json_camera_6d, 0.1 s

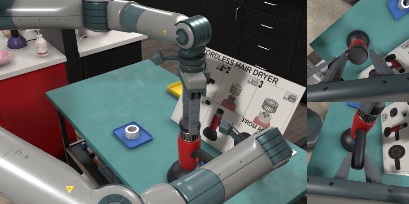R 174 181 924, -21 35 92, 79 -49 37, 34. L 101 56 961, 3 85 53, -12 -52 85, 69. Base. Camera 770, -3 -85 -53
{"right": {"position": [0.174, 0.181, 0.924], "rotation": [-0.577, -0.798, 0.171, 0.790, -0.493, 0.365], "gripper": 0.034}, "left": {"position": [0.101, 0.056, 0.961], "rotation": [-0.992, 0.089, -0.090, -0.123, -0.519, 0.846], "gripper": 0.069}, "base": [0.000, 0.000, 0.000]}

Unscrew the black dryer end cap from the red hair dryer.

{"right": {"position": [0.174, 0.181, 0.924], "rotation": [-0.577, -0.798, 0.172, 0.790, -0.493, 0.364], "gripper": 0.024}, "left": {"position": [0.101, 0.055, 0.962], "rotation": [-0.879, -0.231, 0.417, 0.476, -0.473, 0.741], "gripper": 0.069}, "base": [0.000, 0.000, 0.000]}
